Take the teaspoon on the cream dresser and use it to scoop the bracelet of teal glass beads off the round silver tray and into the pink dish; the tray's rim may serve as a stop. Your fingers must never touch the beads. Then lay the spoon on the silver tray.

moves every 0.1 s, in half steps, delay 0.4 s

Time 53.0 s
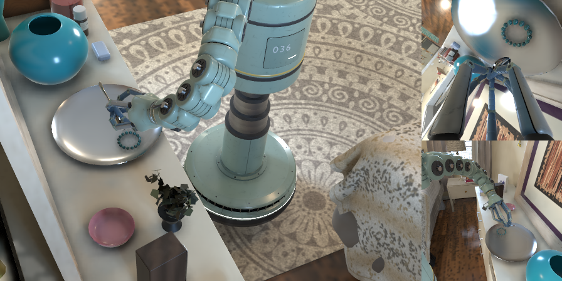C549 R457799526441559555421474444000t500497689i490503680m503504690r495507692l491497692e522722520

R514530500501484498500
R512530493
R507526493
R507522493
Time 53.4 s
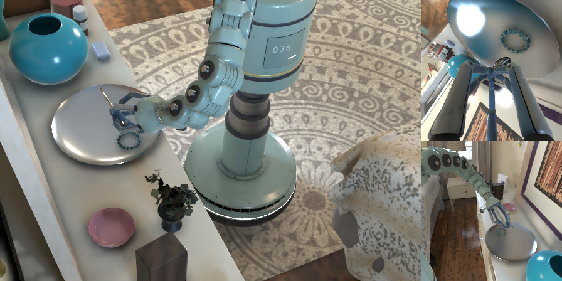C549 R459804526433559546431474433000t500497689i491503680m503504690r495507692l492497692e528720522

R509514494
R509510494
R507504493
R507502493
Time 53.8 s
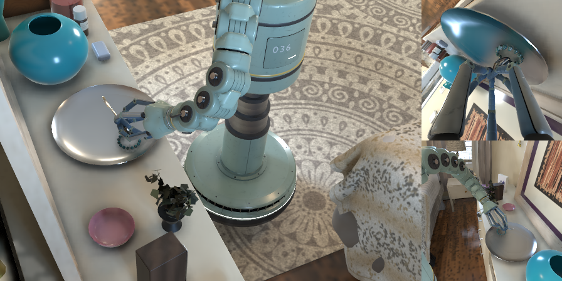C549 R461810525432559543434474430000t500497689i491503680m503504690r495507692l492497692e529724521

hold
Rt500503499i505498504r502498499l502501499
R501500498t500505498i507498506r503496498l503501499
Rt500507498i509497507r505494498l506502499
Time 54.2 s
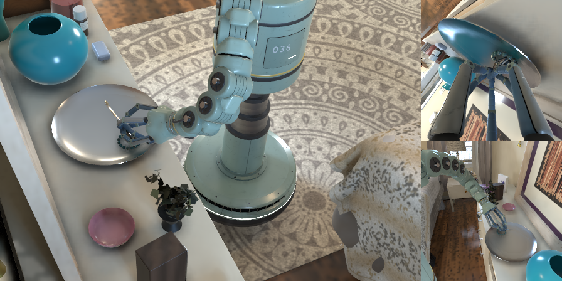C549 R463811524432559543433475430000t500497689i491503680m503504690r495507692l492497692e530726521

Rt500510496i511496507m495494496r507491496l510503497
R501500498t500512496i515495508m493491494r509488494l513504495
R502500497t500513494i518494509r510486492l513504494
R502498497t500514494m495494496r511485492l507502497
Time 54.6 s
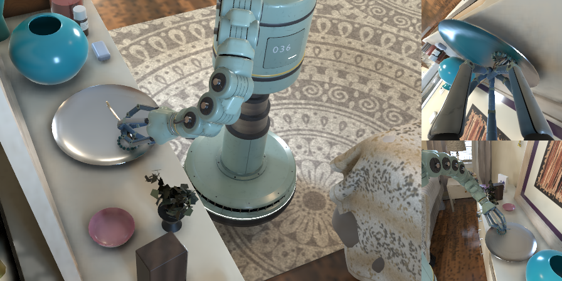C549 R463812523432559543434474430000t500496690i490503680m503504690r494508693l490497693e530726520

R502496497t500503497i507498506m498497499r503496498l503501499
R504496498t500505495i510497507r504495497
R504496498t500507493i512496507r505493495l503501498
Rt500510493i516495508m497495497r507490494l504501497
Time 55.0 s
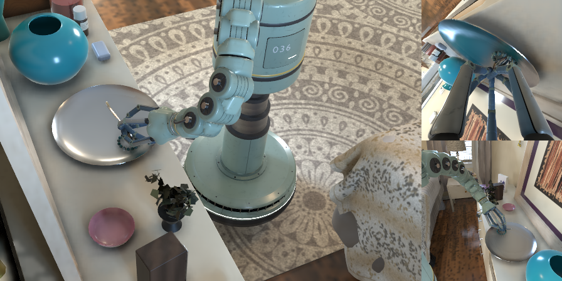C549 R463811523432559543434475430000t500497691i490503680m502503689r495507693l491497693e530726520

R502496497t500513494i518494509m495493495r508488493l508503496
Rt500515495m493491494r510486493l511504495
hold
Rt500505499i507498506m498497498r503496499l505502498
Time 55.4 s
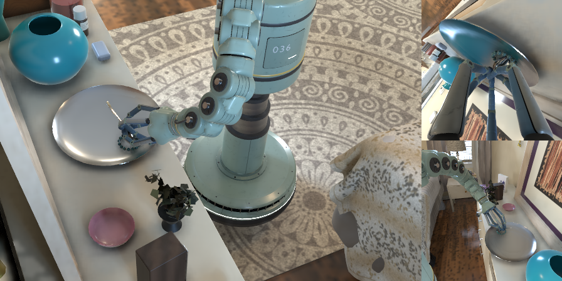C549 R464811523432559543434474430000t500496689i490503680m503504690r494508692l490497693e531725520

Rt500507498i509497507r504495499l504501499
Rt500509496i510497507r505493497l503501499
R496500502t500511495i514496508m495494497r507490495
R492498504t500513494i517495509m493490495r509487493
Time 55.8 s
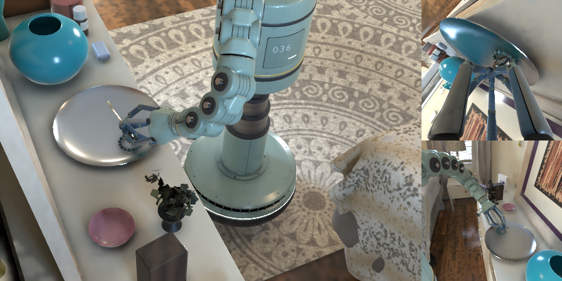C549 R464810522432559543434475430000t500497690i490503680m503503689r495507692l491497692e531725520

R491492506t500514493i518494509r510486492l507502497
R490484508
R486484514
R479488520
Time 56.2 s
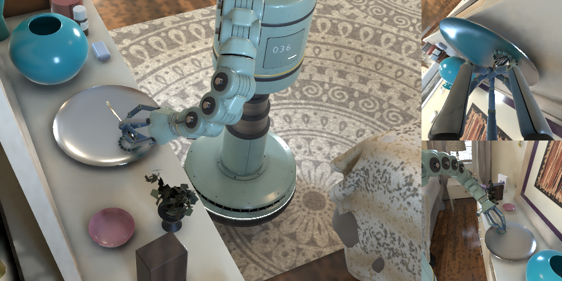C549 R464810522432559543434475430000t500497690i490503680m503504690r495508693l490497693e530725520

R472492524
R468496527
R468502527
R472506524
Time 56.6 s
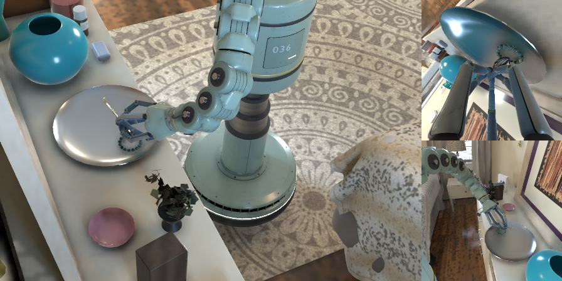C549 R461808525432559543434474430000t500497690i490503680m502503690r495507693l490497693e529721522

R479512517
R488516511
R495516504
R500512500
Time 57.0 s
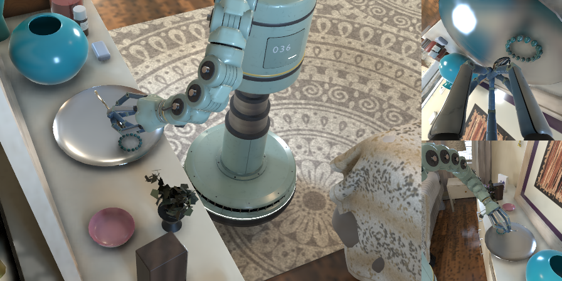C549 R455807530432559543434475430000t500497690i490503680m502503690r495507693l490497693e525720523

hold
hold
hold
R499502494500494500500
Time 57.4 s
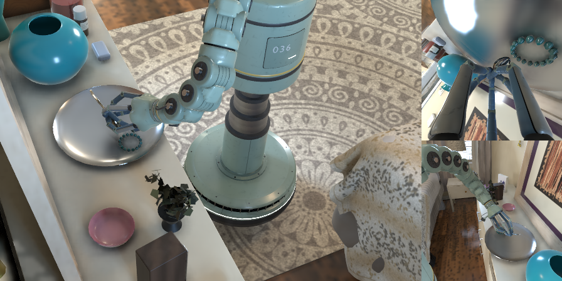C549 R452811532432559543433475430000t500497690i490503680m502503690r495507693l490497693e522723524

R499502490500488500500
R502502489
R502502489
R504504491
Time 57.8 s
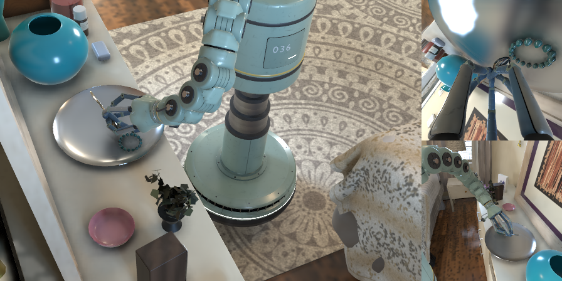C549 R452811532432559543434475429000t500497690i490503680m502503690r495507693l490497693e523723524

R506502494
R506500494
R506500494
Rt500503498i505498504m498497498r502498499l504501499
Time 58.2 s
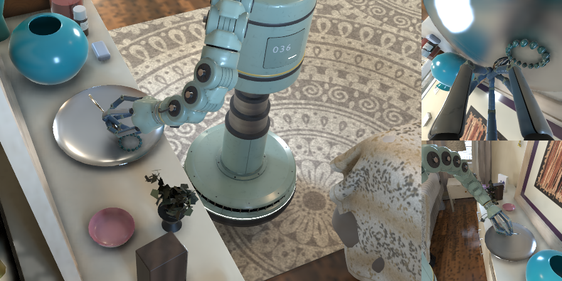C549 R452812530430559540437475426000t500497690i490503680m502503690r495507693l490497693e524723524

R505500496t500505497i509497506r503496497l505502498
R504498498t500507496i511496507r504494496l509503497
R504494498t500510495i513496508r507491495l506502498
R504490498t500512494i516495508m496494497r508488493l504501498
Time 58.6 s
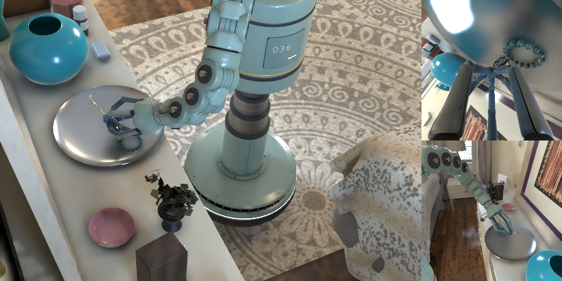C549 R453812529430559540437475426000t500497690i490503680m502503690r495507693l490497693e524723524

R503484495t500513494i518494509r510486493
R503480495t500515493m497495498r511485492
R506480494
R509478494
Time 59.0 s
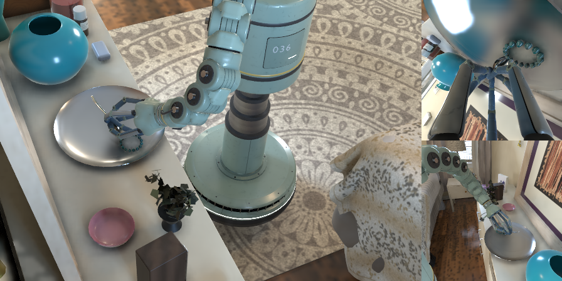C549 R454811529430559540437475426000t500496690i490503680m503504690r494508692l491497693e525722524

R512478493
R512478493500500500500
R513478492
R513482492
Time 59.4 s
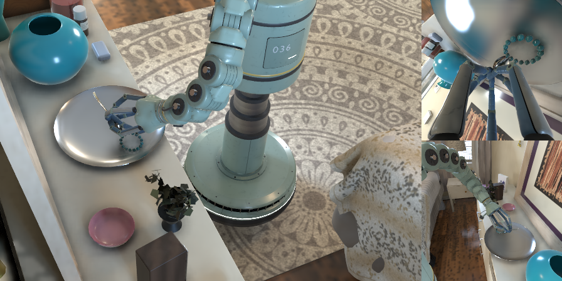C549 R455807527429559539437474426000t500497690i491503680m503504690r495507692l490497693e527718523

R510486492499500497500
R501496498490500486500t500504498i507498506m497496498r502497499l506502498
R492504504481500475500t500506497i508498506r503495498l509503497
R490510508475502469500t500508496i509497507r505493498l512504496
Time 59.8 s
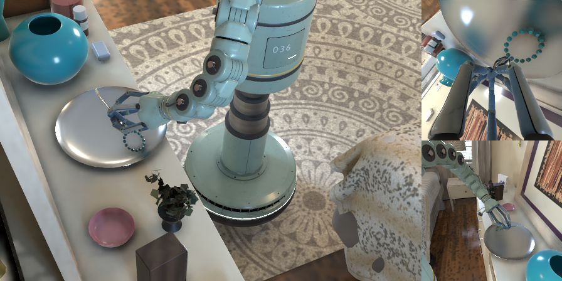C549 R457803526429559539438474426000t500497690i491503679m503504690r495507692l490497693e529715523

R492510504476502467500t500510496i512496508r507490496l516505494
R494512506476500467500t500511495i515495508r509488494l518506492
R494514506475500466500t500512495i518494509m496494496r510487493
R494514506475500466500
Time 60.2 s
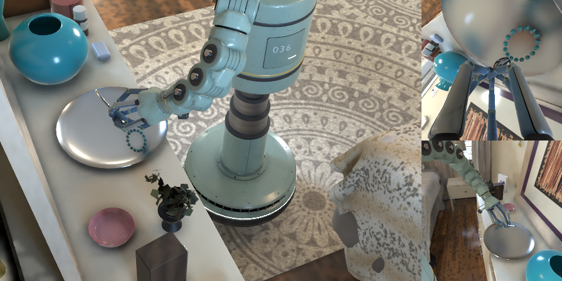C549 R457803525437570533435475428000t500497690i490503680m503504690r494508693l491497693e524705527

R494516506476500467500
R493518503475500469500
R495518504475500469500
R497518505475500469500t500502498i506498504m498497498r502498498l503501498
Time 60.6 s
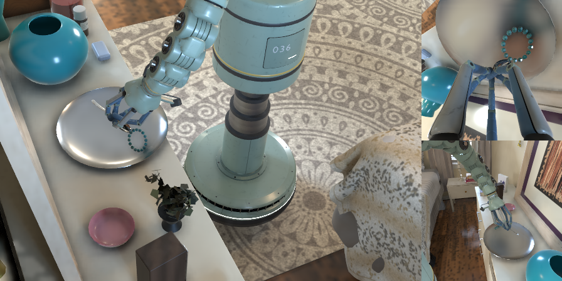C549 R457806526456588519429479433000t500498690i490503680m503504690r495507693l492497693e510695537

R497518501477500470500t500503498i509497507r503496497l505502497
R499512502486500481500t500502498i511496507r504494495l507502495
R499506502494498494500i514495508m497496499r506492495l509503495
Rt500502499i518494509r507490494l512504494
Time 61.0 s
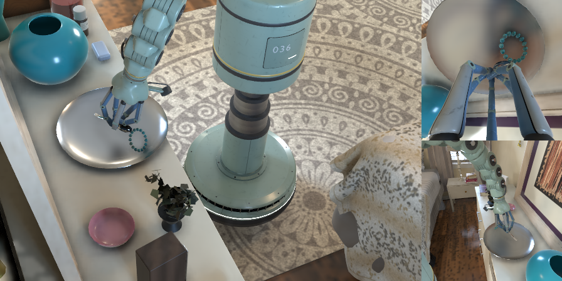C549 R458811526478598502424485437000t500498690i490503679m503504689r495507693l492497693e495694550

Rr509487493l514505493
Rm498497499r511485493l517506493
R506500499
R509498497
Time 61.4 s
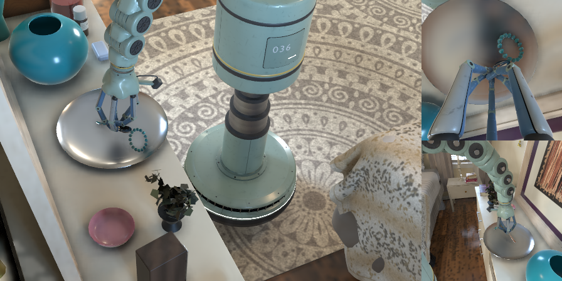C549 R458812525490599493423488438000t500497689i489504679m502503689r494508692l491497692e490695556

R509498497500500500500i507498506r502497498l504501499
R508498496i509497506r503495497l506502498
R508498496499500497500i510497507r505493496l508503497
R508498496i513496508r507490495l510503496
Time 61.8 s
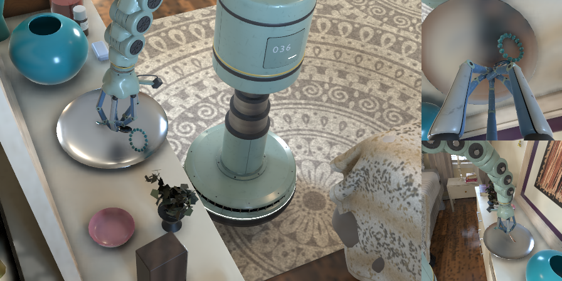C549 R458812525490599493423487438000t500497689i489503678m502503690r495507692l492497692e491695556

Ri515495509r509488494l505502498
Ri518494509r510486492l504501498
Ri506498505m498497498r502497499l503501499
Rt500505498i509497506r503496498l506502497
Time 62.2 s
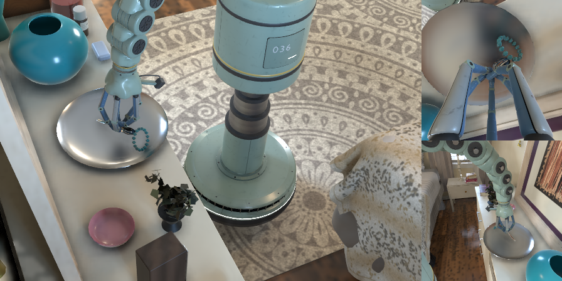C549 R460812524491599492422488438000t500497690i490503679m502503690r494508692l491497693e491694556

Rt500508497i510497507r505494497l510503495
R498500496501492498500t500511496i513496508r507491496l513504494
R494500494502480497500t500513494i515495508r509488494l516505492
R494502491503470495500t500514494i518494509r510486493l518506492
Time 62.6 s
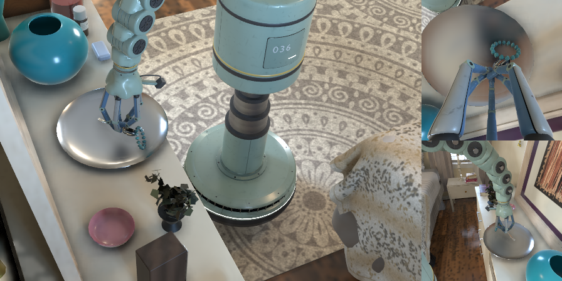C549 R460812524491599492423488438000t500496690i490503680m502503690r494508693l490497693e491694556

R495502489503466495500t500514493r511485492
R496504488505464496500t500502498i505498504r502498498l503501499
R496502488506462499500t500504497i508497506r503496497
R496502488506464499500t500506496i509497507r504494496
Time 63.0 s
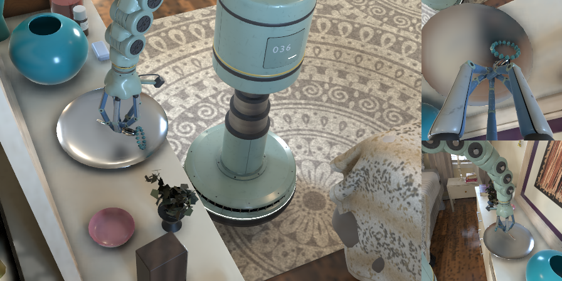C549 R460811523493599492429490431000t500497690i490503680m503504690r495507693l491497692e491696555

R496500488504466498500t500508495i512496507m496495497r507491495
R499504487504470498500t500510495i514495508m494492495r509488494l506502498
R499502490504474498500t500511495i517495509m493490493r510486493l509503496
R500500493503482499500t500513495i518494509m492488492r510486493l512504495
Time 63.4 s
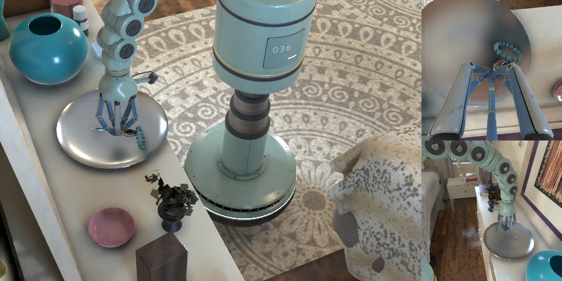C549 R459812521498600495450495414000t500497690i490503680m503504690r494508692l490497693e490699550

R499500497
Rt500503499i507498506m498497498r502497499l505502498
Rt500505498i508498506m498497499r504495498l504501499
Rt500507497i509497507r505493498l503501499
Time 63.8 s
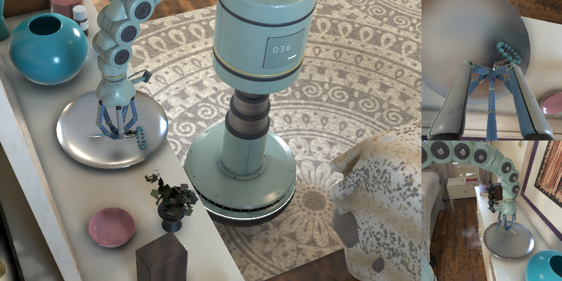C549 R459812519501600497467498406000t500497689i490503680m502503689r495507692l491497693e490702548

Rt500509495i512496507r507490495l505501498
R502502501t500510495i515495508m496495497r509487494l508503496
R502504501t500511494i517494509m494492495r510486492l511504495
Rt500503499i505498504m498497498r502497498l504501498
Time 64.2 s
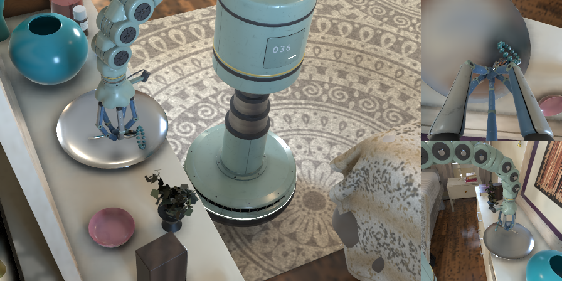C549 R459812518501600498470498404000t500497690i490503680m503503690r494508693l490497693e490702547

R500502500t500505498i509497507r503496497l506502498
Rt500507497i511496507m498497498r505494496l509503496
Rt500509495i514495508m495493496r507491494l513504494
Rt500510494i517494509m493490494r508488493l516505493
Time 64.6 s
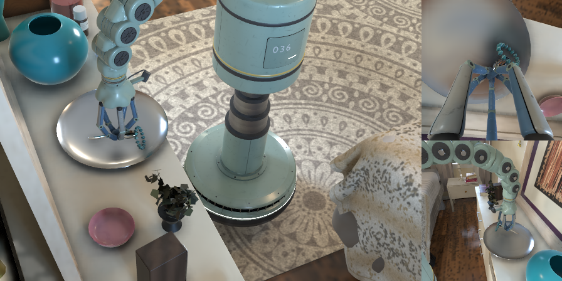C549 R459813519501600498470498405000t500497690i490503680m503503690r495507693l491497693e490702547

Rt500511494i518494509m491487492r510486492l518506491
R501500498t500512494m493491494r511485492l518506491
R503498499
R506496499t500504499i507498506m498497499r502497499l502501499
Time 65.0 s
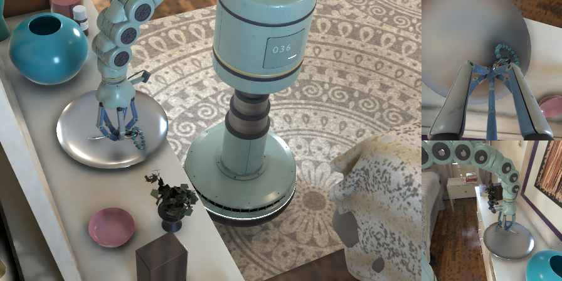C549 R459813519501600498470498405000t500497690i490503680m503504690r494508692l491497692e490702547

R507496500t500506498i508498506r504495499
R507496500t500508497i509497507r505493498
R507496500t500509496i512496507r508490496l506502498
Rt500510495i514495508m497495497r509487494l509503497
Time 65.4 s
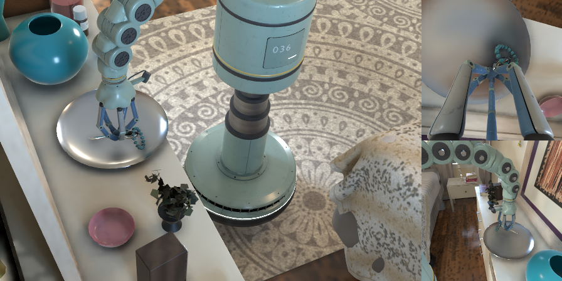C549 R460813518501600498470498405000t500497690i490503679m502503689r495507692l492497692e490702547

Rt500511495i517494509m494492495r511485492l513504496
R500500500
hold
Rt500504498i507498505m498497498r502497497l504501497
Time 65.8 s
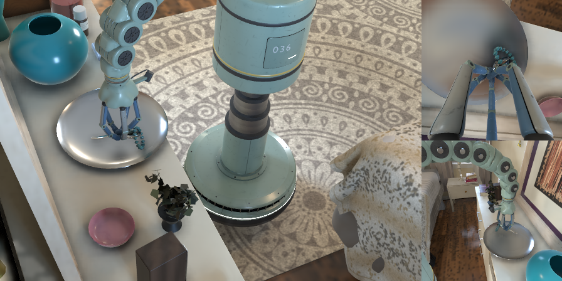C549 R461812518501600498470498405000t500497690i490503680m503504690r495507693l490497693e491700547

Rt500506496i510497507r503495496l506502496
Rt500508495i512496507
R500498500t500509494i514495508m496494496r506491494l510503494
R497496501t500511495i517495509m493491495r508489494l513504494
